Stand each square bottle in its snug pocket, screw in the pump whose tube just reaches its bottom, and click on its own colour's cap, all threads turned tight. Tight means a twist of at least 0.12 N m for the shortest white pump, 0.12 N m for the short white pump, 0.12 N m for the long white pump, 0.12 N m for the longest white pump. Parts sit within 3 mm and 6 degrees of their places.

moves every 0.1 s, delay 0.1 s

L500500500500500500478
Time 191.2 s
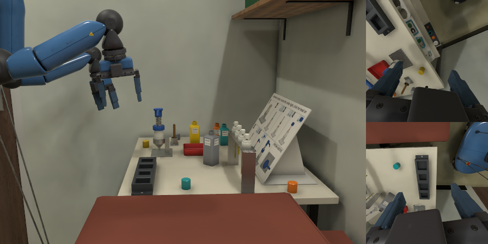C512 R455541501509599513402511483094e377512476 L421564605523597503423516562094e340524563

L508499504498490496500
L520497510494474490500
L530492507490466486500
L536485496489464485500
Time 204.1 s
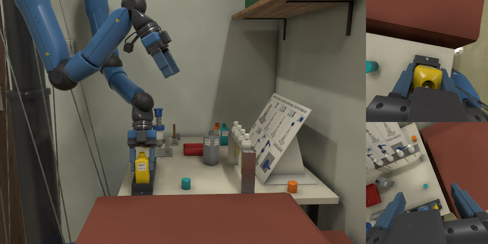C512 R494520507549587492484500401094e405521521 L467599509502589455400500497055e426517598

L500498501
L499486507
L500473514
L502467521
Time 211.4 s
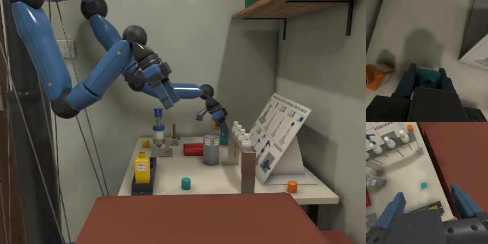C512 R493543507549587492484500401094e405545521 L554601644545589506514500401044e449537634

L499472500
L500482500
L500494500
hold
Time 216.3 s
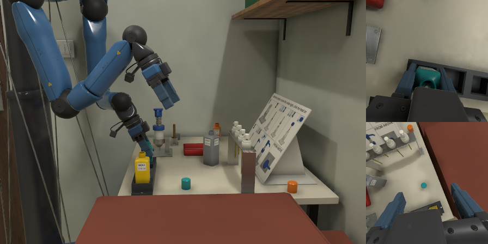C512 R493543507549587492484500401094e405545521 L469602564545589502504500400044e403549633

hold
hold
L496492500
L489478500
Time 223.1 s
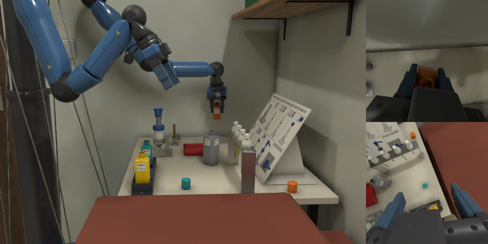C512 R494527507549587492484500401094e406529521 L545578670507594534598500480040e462512639

R500490500e495486501 L500491500e501484500
hold
R499500500
hold
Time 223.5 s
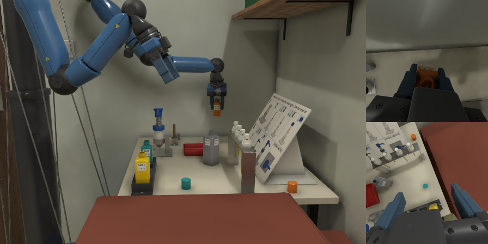C512 R493524507549587492484500401094e405525521 L545576670507594534598500480040e463508639

L500499500
hold
L495498492500505500500
L489497480500513500500
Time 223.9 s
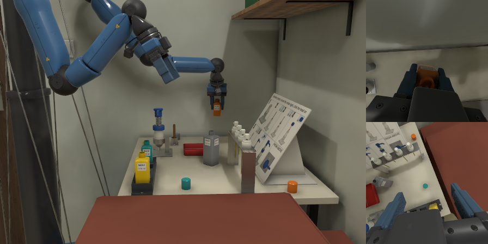C512 R494524507549587492484500401094e405525521 L544576669508594533597500477040e461510638

L485496471500517500500
L483496468500518500500
L483496467500519500500
L483497467500519500500
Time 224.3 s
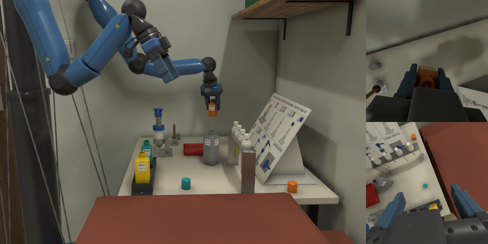C512 R493524507549587492484500401094e405525521 L538574657516594531589499454040e450517634

L484498467500518501500
L483498467500518501500
L483497467500518500500
L483497467500518500500
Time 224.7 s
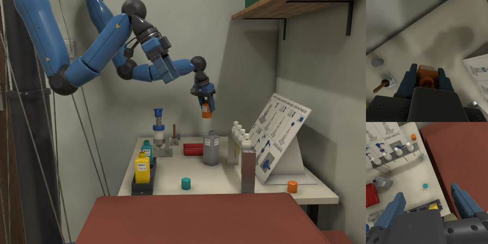C512 R494524507549587492484500401094e405525521 L530573640525594524569500428040e435524629

L483498467499519500500
L483498467499519500500
L483498467500518500500
L482499466500518501500
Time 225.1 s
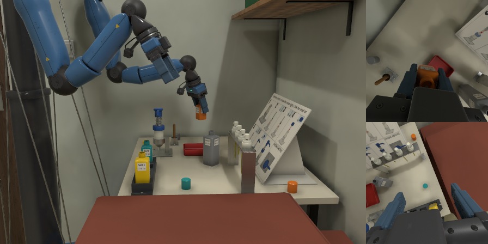C512 R493524507549587492484500401094e405525521 L523572627531594517549500413040e427527628

L482499466500519501500
L483499467500519500500
L482499467499518500500
L482499466499518500500
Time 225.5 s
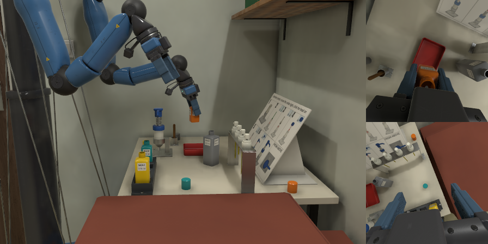C512 R493524507549587492484500401094e405525521 L514572610534594506518500402040e418528627

L482500466500518500500
L482500467500518500500
L483500466499519500500
L482501466500519501500
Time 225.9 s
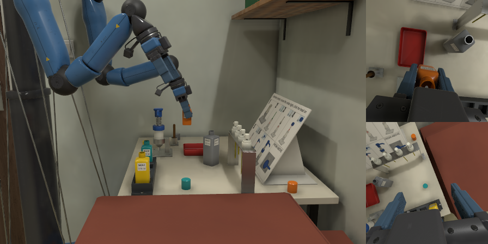C512 R493524507549587492484500401094e405525521 L506572595535594496489500401040e413529627

L481502467500518500500
L482503467499518500500
L482505467499519500500
L481506467500519501500
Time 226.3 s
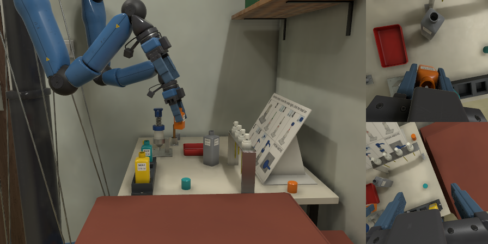C512 R493524507549587492484500401094e405525521 L499573581533594488465500406040e411529627

L481507467500518500500
L482508467499518500500
L481509467500519501500
L482509468500519500500
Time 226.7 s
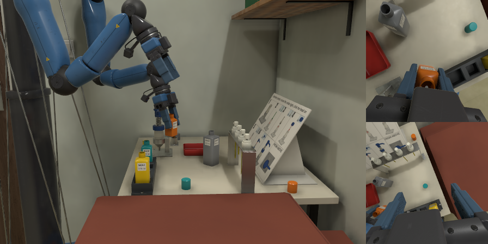C512 R493524507549587492484500401094e405525521 L490576567528594480440500420040e410529626

L481511469499519500500
L482512469499518500500
L482513469500518500500
L482514470500519500500
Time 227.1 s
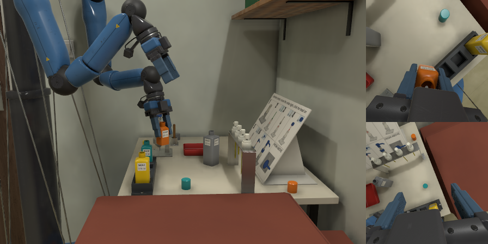C512 R493524507549587492484500401094e405525521 L481582551520594472417501444040e412529623

L482515470500519501500
L482515470500518501500
L482516471499518500500
L482516471499519500500
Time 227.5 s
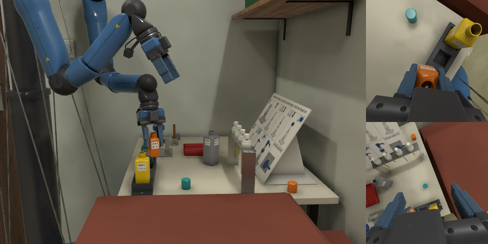C512 R493524507549587492484500401094e405525521 L474589539512594468406500466040e415528619

L483514473500519500500
L486512478500518500500
L490508485499513500500
L496503494499506500500
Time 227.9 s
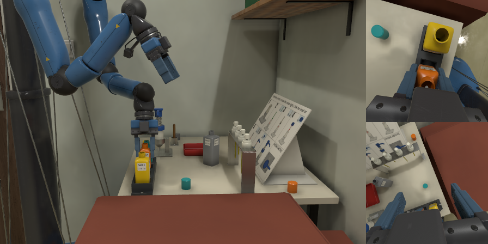C512 R493524507549587492484500401094e405525521 L467595528502594466400500494040e419526612

hold
L500499501
hold
hold
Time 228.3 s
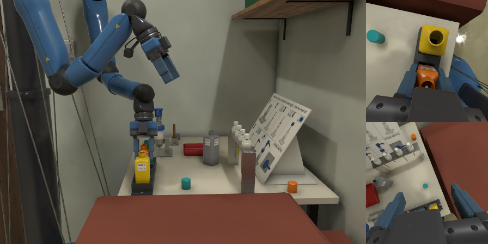C512 R493524507549587492484500401094e405525521 L467595527501594465400500496040e419526611

L500506500
L500513499501500500500
L500513499
L500510500
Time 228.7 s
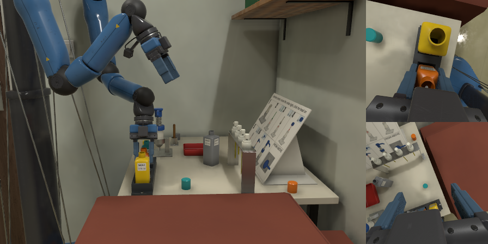C512 R493524507549587492484500401094e405525521 L467600527501594466400500497040e420526609

L500510501
L500510501
L500510500
L500509500
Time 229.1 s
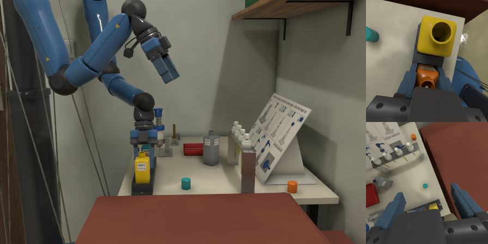C512 R493524507549587492484500401094e405525521 L467604527501594466400500497040e420525609

L500505500
hold
hold
L499500501500500500510
L499500501500500500507
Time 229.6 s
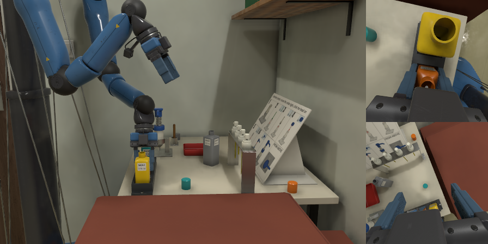C512 R493524507549587492484500401094e405525521 L467606527501594466400500497040e421525608

hold
L500500500
L500492502
L500478508
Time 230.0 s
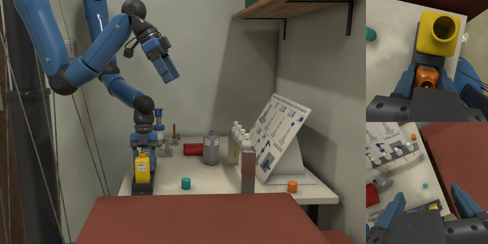C512 R493524507549587492484500401094e405525521 L466604527501594466400500497047e420526609

L501467513
L503461516
L510460520500496500500
L521464524498490500500
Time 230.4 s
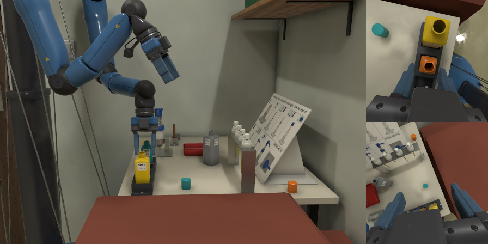C512 R493524507549587492484500401094e405525521 L468590533502594466400500496047e417527614

L531469526497487500529
L537475528497486500500
L540481530497485499500
L541487531497485499500
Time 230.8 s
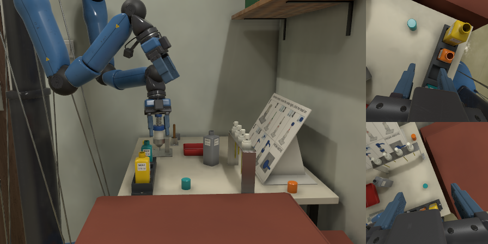C512 R493524507549587492484500401094e405525521 L482577545509592463403500476050e416528620

L541493531498486499500
L542497532498485499500
L543501533497485498500
L543504533497485498500
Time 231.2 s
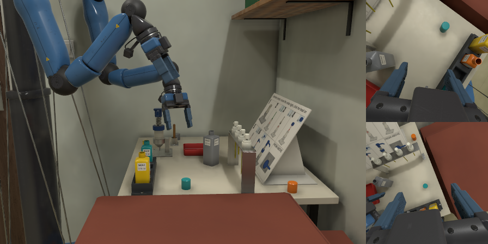C512 R493524507549587492484500401094e405525521 L500575559519590462411499455076e420528621

L542505532498485498500
L540506530498485497500
L535506527498485497500
L527505521498485498500
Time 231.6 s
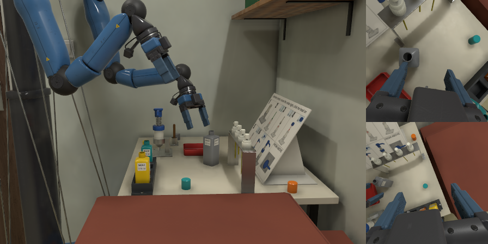C512 R494524507549587492484500401094e405525521 L520578575531588464425499433076e426527623

L517503513499489498500
L507502506
L501500501500499499500
hold
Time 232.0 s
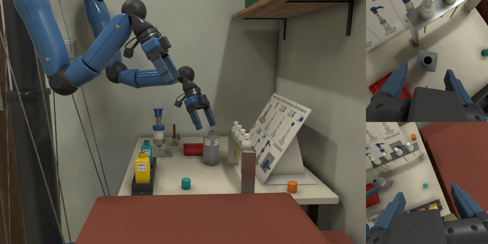C512 R493524507549587492484500401094e405525521 L525579578536587466432500426076e428526623

hold
L500500500
hold
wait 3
L506513495
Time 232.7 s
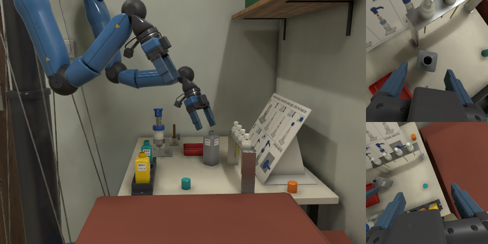C512 R493524507549587492484500401094e405525521 L525579578537587466432500426076e427526623

L512526490500499500500
L513528489
L511526490500500500486
L509523491
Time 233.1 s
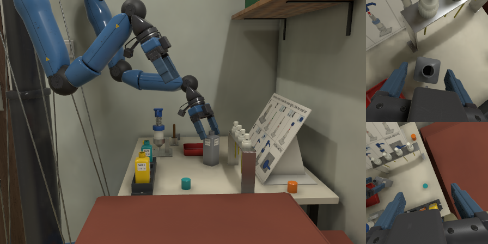C512 R494524507549587492484500401094e405525521 L530591574537587467433500426076e435524620

L508518492
L504510496
hold
hold
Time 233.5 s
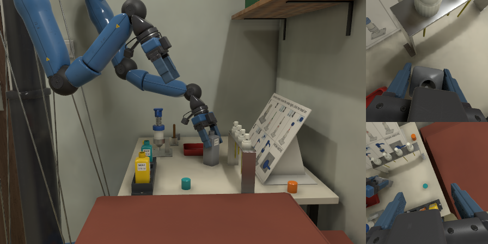C512 R494524507549587492484500401094e405525521 L532596571537587467433500426062e439522618

L500499500500500500485
hold
hold
hold
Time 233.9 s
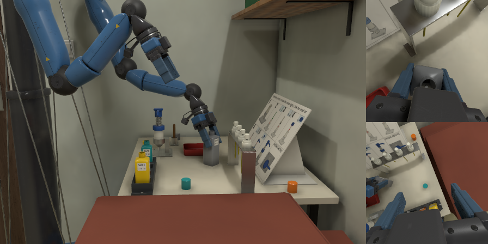C512 R493524507549587492484500401094e405525521 L532596571537587467433500426052e439522618

L500498500
L500489500
L500479500
L500473500
L500472500
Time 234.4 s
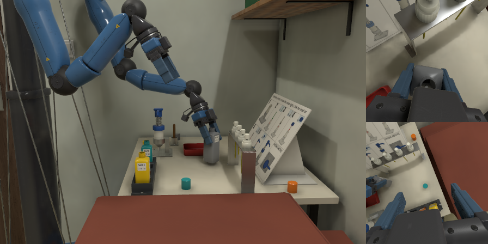C512 R494524507549587492484500401094e405525521 L532589571537587467433500426052e437523618

L499482500
hold
hold
L501500500
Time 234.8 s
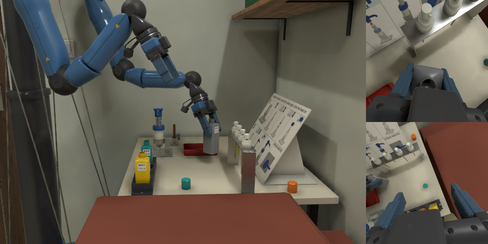C512 R493524507549587492484500401094e405525521 L532583572537587467433500426052e436523619

hold
hold
hold
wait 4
L492497487500505500500
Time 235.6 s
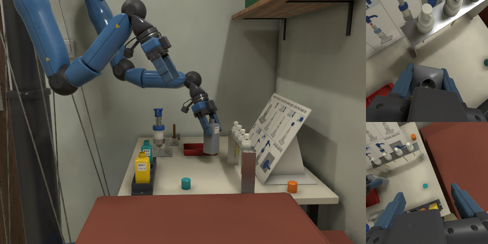C512 R493524507549587492484500401094e405525521 L532583571537587467433500426052e436523619

L483495473500511500500
L476494466500513500500
L470493464499513500500
L464493466499513500500
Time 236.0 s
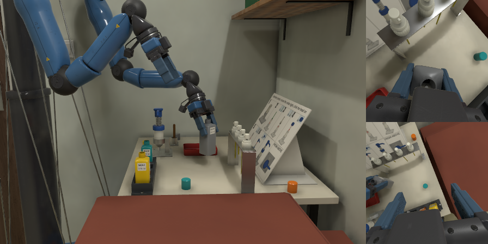C512 R494524507549587492484500401094e405525521 L524581560531587461422500437052e433524616

L460495471500513500500
L457496476500513500500
L455497481499513500500
L453498487499513500500
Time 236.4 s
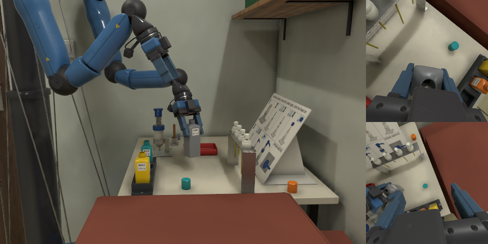C512 R493524507549587492484500401094e405525521 L506579547523587456411500454052e424527617

L451499492500513500500
L451500494500513500500
L451502496500513501500
L453504497499513501500
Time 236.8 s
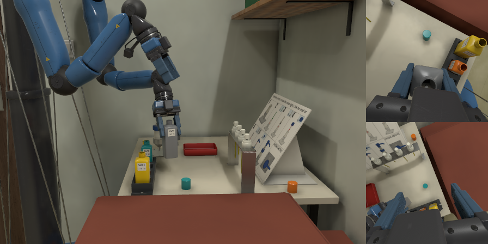C512 R493524507549587492484500401094e405525521 L484579544514587452404501473052e413529624

L458506497499513500500
L468510498500513500500
L479512499500512501500
L489508499500507501500
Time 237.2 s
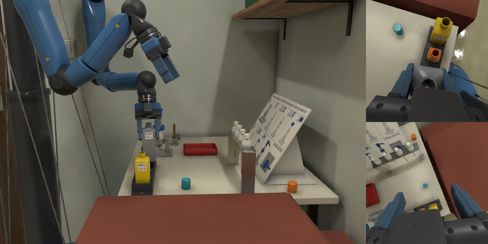C512 R493524507549587492484500401094e405525521 L468583543504586450400501492052e407529628

hold
hold
hold
L501506501
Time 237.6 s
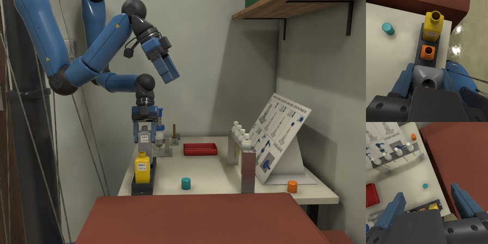C512 R493524507549587492484500401094e405525521 L466584542502586450400500496052e407529628

L501512501
L500512501500501500500
L500510500
L500510500
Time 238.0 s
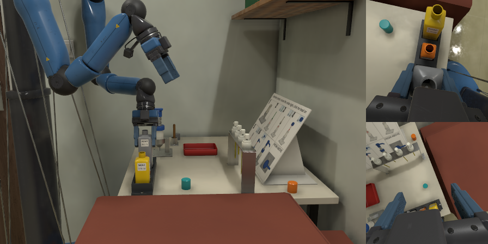C512 R493524507549587492484500401094e405525521 L466589543501586450400500497052e408529627

L500510500
L500510500
L500509501
L500505500
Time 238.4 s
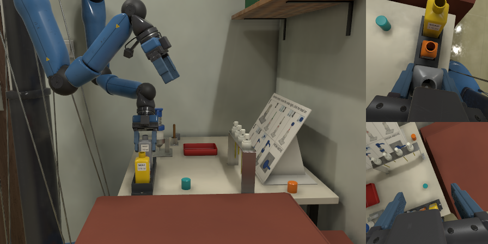C512 R493524507549587492484500401094e405525521 L466594543501586450400500497052e408529627

L500501500
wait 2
L500501500500500500510
L500501500500500500507
hold
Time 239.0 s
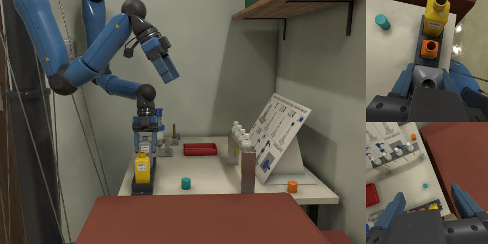C512 R493524507549587492484500401094e405525521 L466594543501587450400500497058e408529627

hold
L500492504
L499480511
L500472517
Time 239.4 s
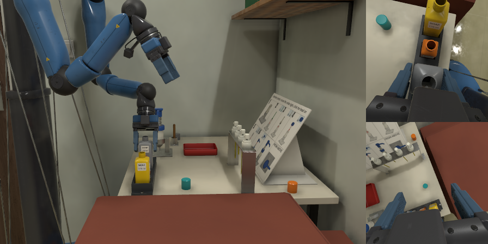C512 R494524507549587492484500401094e405525521 L466592544501586450400500497059e408529627

L501470519
L504473520500496500500
L509478520500489500500
L514482521500484500497
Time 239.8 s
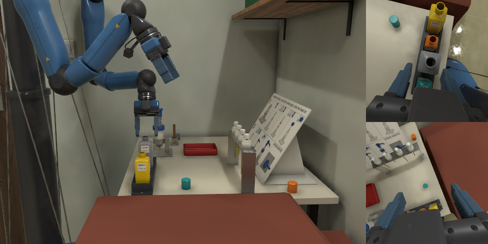C512 R493524507549587492484500401094e405525521 L468578554506586450401500489059e402529633

L516484521500483500500
L516486522500483500500
L517486522500483500500
L518486523501483500500
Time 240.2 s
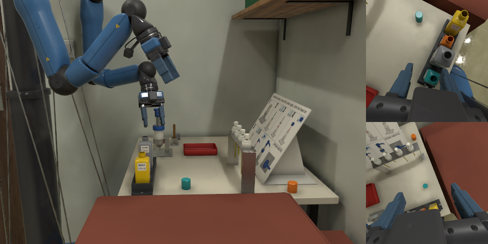C512 R493524507549587492484500401094e405525521 L475572563517586452406500466056e399529634

L518487523501483500500
L518488523500483500500
L518488523500483499500
L518487523500483499500
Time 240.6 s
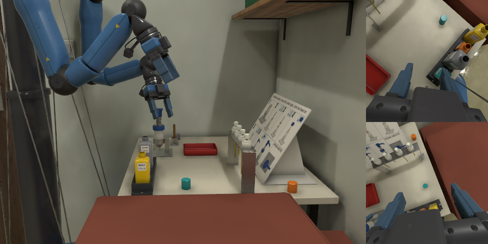C512 R493524507549587492484500401094e405525521 L484566574530586460420500440056e396529635

L518488523500483500500
L519488523501483500500
L519488523501483500500
L518487523500483500500
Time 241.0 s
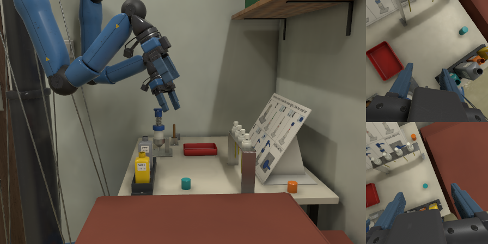C512 R493524507549587492484500401094e405525521 L491561584539586468436500423056e397529634

L518488524500483500500
L517489523501483500500
L515489521501483500500
L511492515500487500500
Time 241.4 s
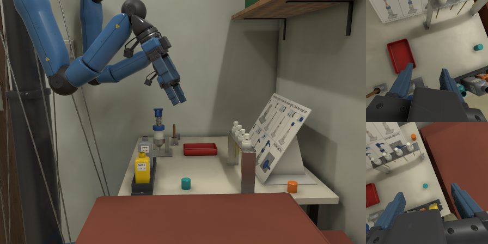C512 R493524507549587492484500401094e405525521 L500555595546587481461500408056e401529632

L505497506500494499500
hold
L499500500500500500500
hold
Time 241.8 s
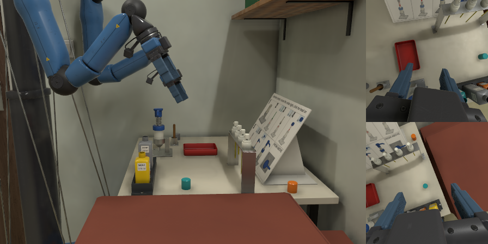C512 R493524507549587492484500401094e405525521 L501554597548586483467500406056e402529631

B501498505
B504492518
B509484534
B513477548
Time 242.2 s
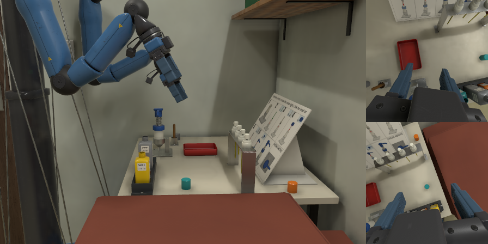C512 R498524511550587495489500401094e409525519 L501554601549586486472500404056e400529629

B515473557
B516473559
B514475554
B511480543
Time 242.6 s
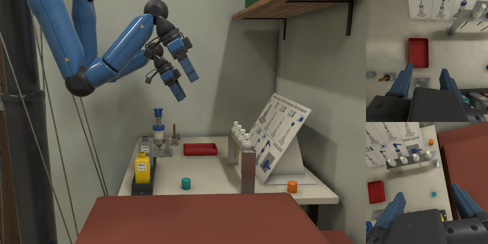C512 R514525519550587504507501400094e424525514 L500554608550586495489500401056e395529620

B507488528
hold
hold
hold
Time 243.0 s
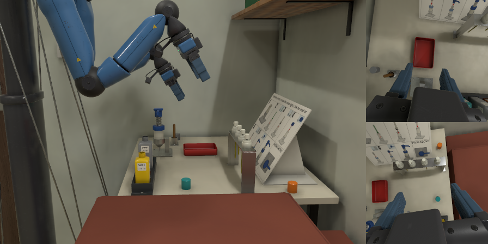C512 R517524524549587506512500401094e428525513 L500554612550586497494500400056e394529618

R499499500
hold
hold
hold
